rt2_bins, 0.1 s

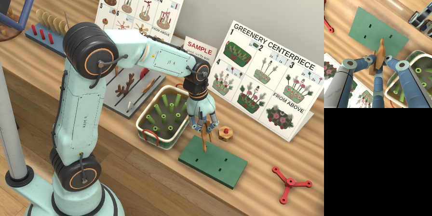R 334 -229 164, -1 -26 -97, -1 97 -26, 1, tips 0 -12 147, 5 5 146, -6 5 146. Base. Camera -354 -501 1161, 53 34 -78, 55 -84 0

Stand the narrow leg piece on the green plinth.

0 127 115 120 127 128 128 230 128 128 128 128 128 128 128 128 128 128 128 128
